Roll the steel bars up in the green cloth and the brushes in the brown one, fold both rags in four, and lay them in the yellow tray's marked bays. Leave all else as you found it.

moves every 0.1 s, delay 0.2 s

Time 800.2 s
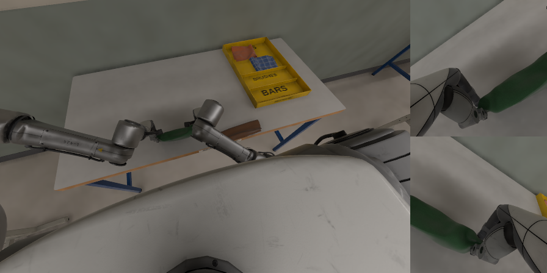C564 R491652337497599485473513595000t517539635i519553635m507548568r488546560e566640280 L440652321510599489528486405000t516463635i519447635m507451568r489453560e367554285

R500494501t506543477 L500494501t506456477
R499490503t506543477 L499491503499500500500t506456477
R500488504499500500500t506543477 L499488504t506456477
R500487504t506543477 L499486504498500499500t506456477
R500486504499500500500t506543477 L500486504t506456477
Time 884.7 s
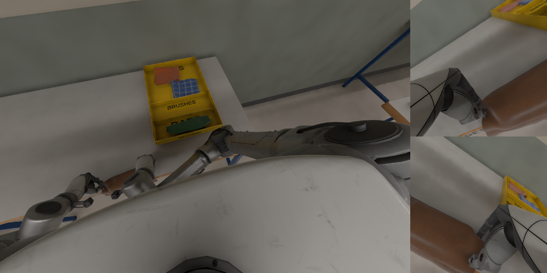C564 R434662285493600498471500596018t514524634i516570636m507547580r489543571e520625305 L384662267507600503542500409000t517459635i518446635m507452568r489453560e346545211

Rt501504500i501494500 Lt507455475
Rt501505500i501494500 Lt507455475
Rt501505500i501493499 Lt507455475
Rt501505500i500493499 Lt507455475
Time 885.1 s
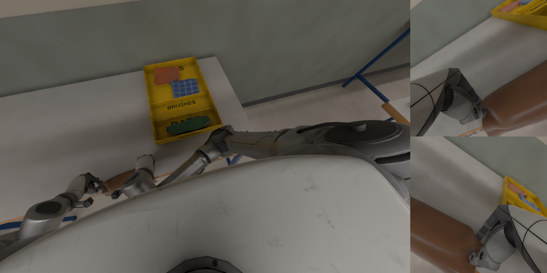C564 R434662285493600498471500596010t515528634i518563636m507547580r489543571e520625305 L384662267507600503542500409000t517459635i518446635m507452568r489453560e346545211

Rt501505500i500493499 Lt507455475
Rt501506500 Lt507455475
Rt501507500i501494499 Lt507455475
Rt501507499i501494498 Lt507455475
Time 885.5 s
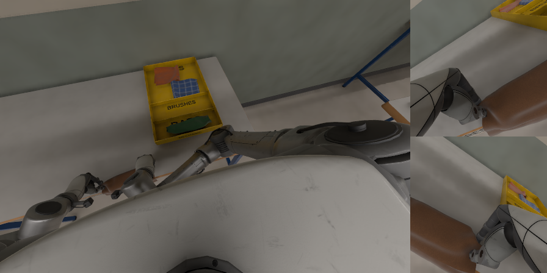C564 R434662285493600498471500596005t515532635i518557636m506547580r489543571e520625305 L384662267507600503542500409000t517459635i518446635m507452568r489453560e346545211

Rt501508500 Lt507455475
Rt501508499 Lt507455475
Rt501509497i501494498 Lt507455475
Rt503526490i504477490m500500497r500501497 Lt507455475
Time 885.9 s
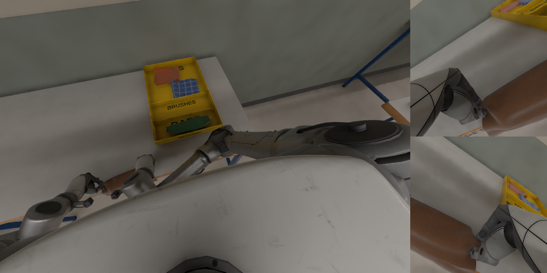C564 R434662285493600498471500596000t516536635i518555635m506547580r489543571e520625305 L384662267507600503542500409000t517459635i518446635m507452568r489453560e346545211

Rt505539480i508463478r500500497 Lt507455475
Rt506542477i509459473m500500496r500500497 Lt507455475
Rt506543477m500500497r500500497 Lt507455475
Rt506543477i509460473m500500497r500500497e497497503 Lt507455475
